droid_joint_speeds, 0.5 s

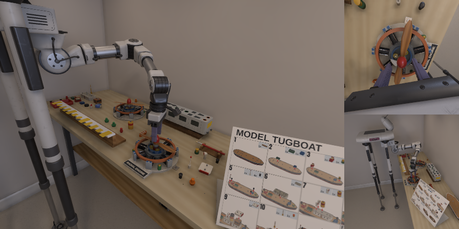R joints 9 99 104 114 87 74 125, 435 -402 114, -1 0 -100, -91 -40 1, 54. Torso joints 666. Base. Camera -41 -804 501, 75 52 -41, 60 -80 8

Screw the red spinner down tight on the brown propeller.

[-0.07, 0.22, -0.34, 0.00, -0.34, 0.23, 0.07, 0.27, 0.000, 0.000, 0.000, 0.000]
